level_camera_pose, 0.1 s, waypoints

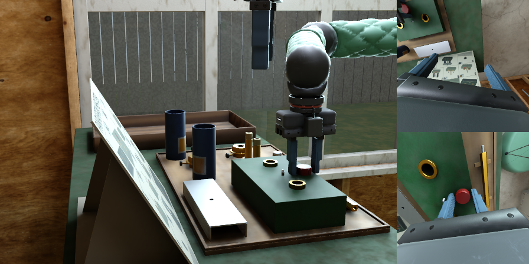R 216 306 905, 1 100 0, 98 -1 21, 39. L 90 55 650, 0 100 0, -20 0 -98, 110. Camera 388, 0 24 97, 100 1 0
R554577476501600500598499521039 L523514413500600500480500402110

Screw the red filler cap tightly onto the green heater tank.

R554577476501600501547499588039
